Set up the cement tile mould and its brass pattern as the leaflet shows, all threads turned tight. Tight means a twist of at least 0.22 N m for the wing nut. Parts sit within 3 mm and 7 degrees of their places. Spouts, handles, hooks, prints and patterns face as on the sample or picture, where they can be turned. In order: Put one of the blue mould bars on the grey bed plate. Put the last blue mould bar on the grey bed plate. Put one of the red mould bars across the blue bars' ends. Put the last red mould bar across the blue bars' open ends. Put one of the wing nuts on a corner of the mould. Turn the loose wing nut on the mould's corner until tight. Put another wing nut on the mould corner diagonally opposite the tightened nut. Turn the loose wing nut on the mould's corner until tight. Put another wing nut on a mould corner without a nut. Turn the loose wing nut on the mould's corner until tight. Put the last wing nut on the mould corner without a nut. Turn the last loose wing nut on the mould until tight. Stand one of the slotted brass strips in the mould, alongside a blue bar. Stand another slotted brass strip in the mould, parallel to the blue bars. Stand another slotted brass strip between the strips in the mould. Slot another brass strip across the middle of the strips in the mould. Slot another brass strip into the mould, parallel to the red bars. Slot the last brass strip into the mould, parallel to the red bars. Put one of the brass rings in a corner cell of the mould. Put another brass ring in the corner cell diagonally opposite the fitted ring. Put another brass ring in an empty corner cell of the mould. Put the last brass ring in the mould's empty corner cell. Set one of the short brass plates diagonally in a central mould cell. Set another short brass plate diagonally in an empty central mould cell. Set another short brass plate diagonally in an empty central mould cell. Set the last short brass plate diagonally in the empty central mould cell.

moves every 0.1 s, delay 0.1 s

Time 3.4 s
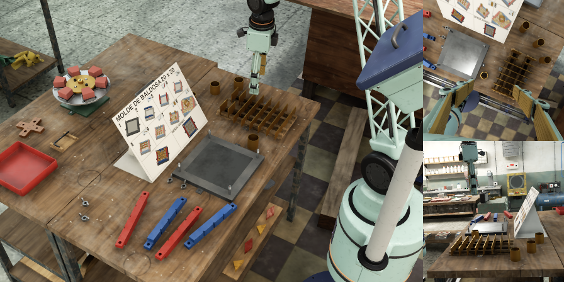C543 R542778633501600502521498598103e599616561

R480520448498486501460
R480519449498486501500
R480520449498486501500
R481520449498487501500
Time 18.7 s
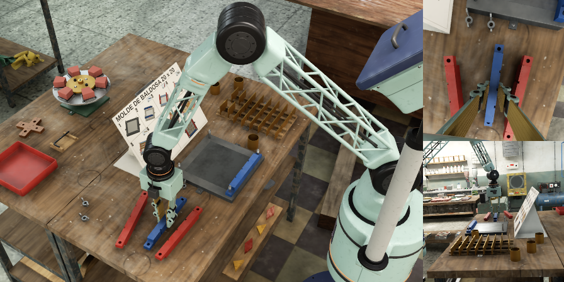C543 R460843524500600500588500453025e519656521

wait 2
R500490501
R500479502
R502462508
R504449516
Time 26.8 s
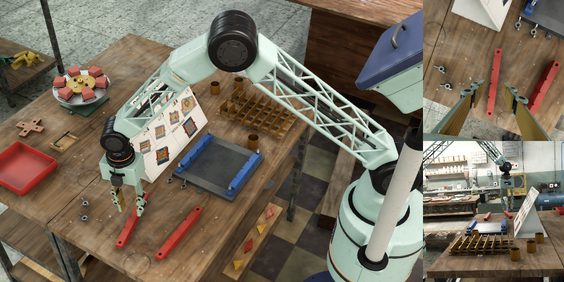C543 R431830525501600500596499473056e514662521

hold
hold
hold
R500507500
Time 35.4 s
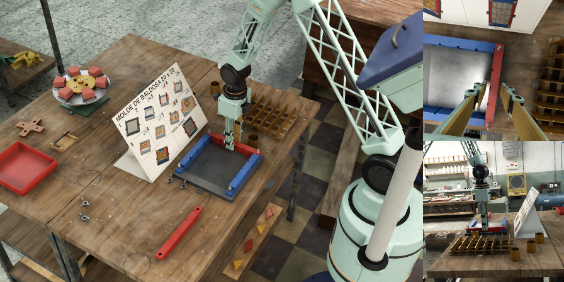C543 R522833616500600500551500586043e561641581

R485472468500487500500
R480484457500483500500
R476494450499480500500
R476498447499478500500
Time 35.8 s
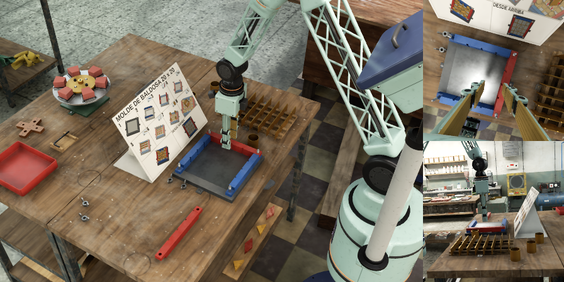C543 R515823602500600501533499595056e561634567

R475500448499477500500
R475501447498478500500
R475501447498478500500
R475501447498478500500
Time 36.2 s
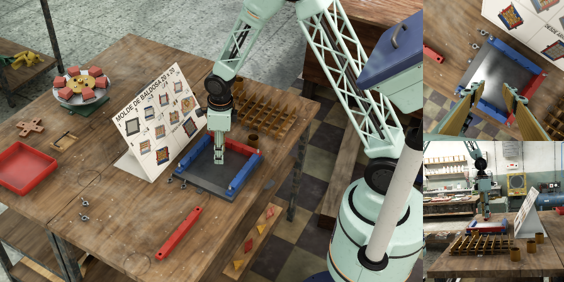C543 R506823581500600501502499600056e554634554

R475501447498478500500
R475500447498478501500
R476501447498478501500
R476501447498478501500
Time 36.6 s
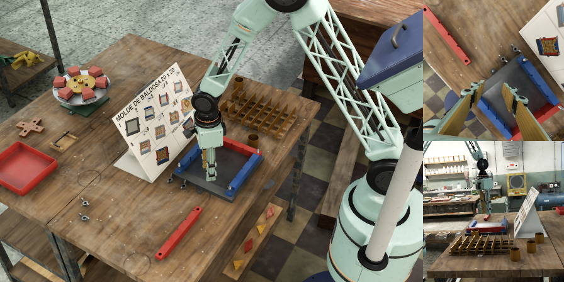C543 R495823559501600502471498596056e548634540

R475501448497478500500
R475500447497478500500
R475501447498478501500
R476501447498478501500
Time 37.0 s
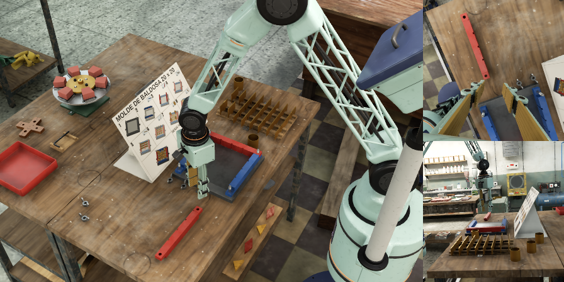C543 R486823538501600502442499582056e543636526

R476501448498478501500
R476502450498480500500
R480508458498483500500
R485515469497487501500
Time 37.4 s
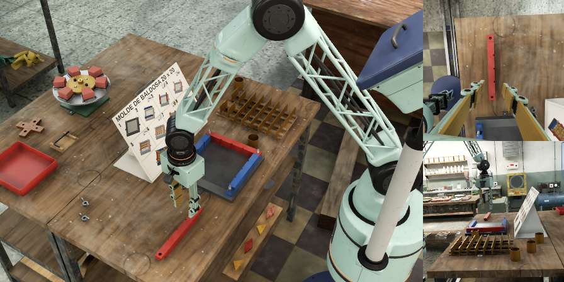C543 R476823517501600502421500561056e538639514

R491518483497492501500
R496516492
R498511498
R500506500499500501500
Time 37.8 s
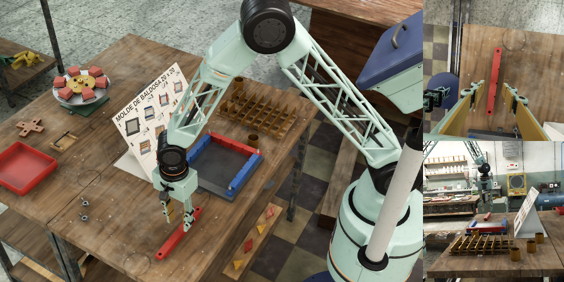C543 R473830510501600501415501553056e533644512

hold
hold
hold
R500507500
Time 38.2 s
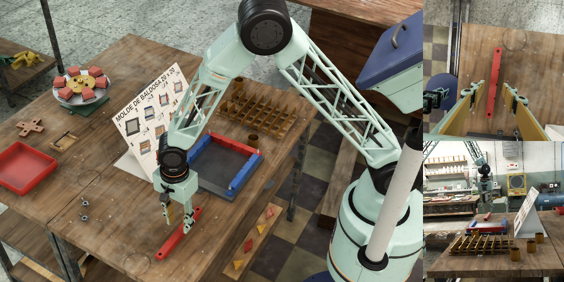C543 R473830510500600500415500553056e532644512

R500516500
R500523500
R500525500
R500522500
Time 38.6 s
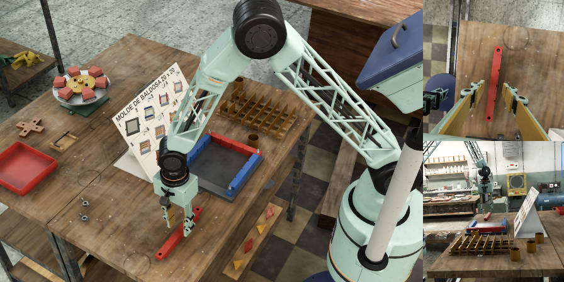C543 R473837510501600500415501553056e527649512

R500517500
R500508500
hold
R500500500
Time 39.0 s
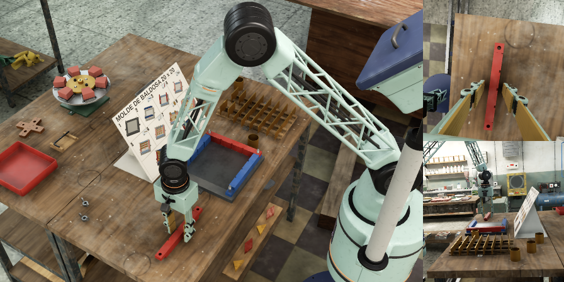C543 R473843510500600500415500553056e524652512

R501499500500500501460
R500500500500500500460
R500500500500500500460
R500501500500500500465
